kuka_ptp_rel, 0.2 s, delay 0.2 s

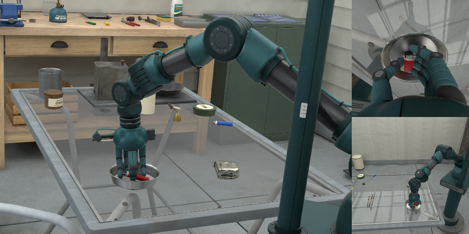R joints -80 57 73 6 54 45, 159 671 40, 4 -8 -100, 86 51 0, 21, tips 0 -24 144, 35 5 146, 12 16 147, -12 15 146, -35 8 146. Camera -1286 6 703, 90 34 -29, 37 -92 8

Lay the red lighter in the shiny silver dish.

GRIP(29.4)
SET_thumb({thumb_x 0.0, thumb_y -5.5, thumb_z 0.2})
SET_index({index_x 0.0, index_y 5.8, index_z 1.2})
SET_middle({middle_x 0.0, middle_y 5.4, middle_z 0.2})
SET_ring({ring_x 0.0, ring_y 4.5, ring_z 0.0})
SET_little({little_x 0.0, little_y 5.3, little_z 0.8})
